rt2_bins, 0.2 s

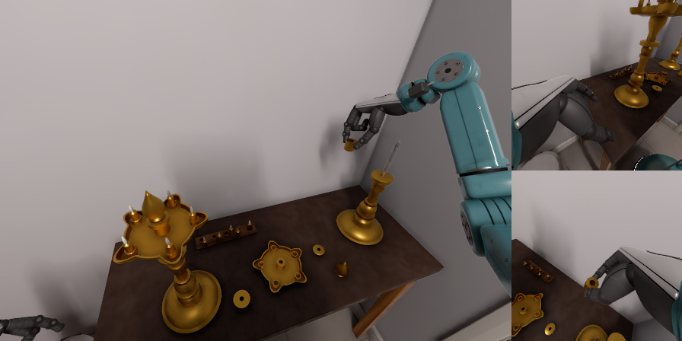R 532 -413 369, -6 39 -92, 99 16 0, 11, tips 15 27 124, 15 61 125, 7 45 62. L 362 315 149, -18 -65 -74, -96 26 0, 48, tips 15 -4 125, 15 -90 126, 6 -44 74. Base. Head -18 38. Camera 145 -27 652, 75 -24 -62, -31 -95 0

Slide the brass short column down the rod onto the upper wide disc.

0 121 98 150 128 128 109 255 128 128 128 128 128 128 128 128 128 128 128 128 128 128 128 128 128 128 128 128 128 128 128 128 128 128 128 128 128 128
